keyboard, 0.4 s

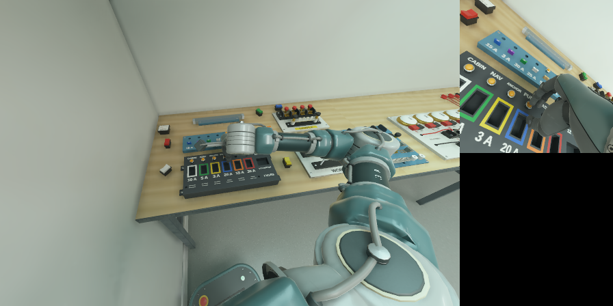R -11 454 383, -3 100 4, -16 -4 99, 20, tips 15 28 124, 23 61 124, 6 65 125, -10 40 66, -22 39 60. Base. Camera 516, 0 75 66, 100 0 0

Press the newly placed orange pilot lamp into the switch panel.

> a1 r23 w12 z6 index 1 3 1
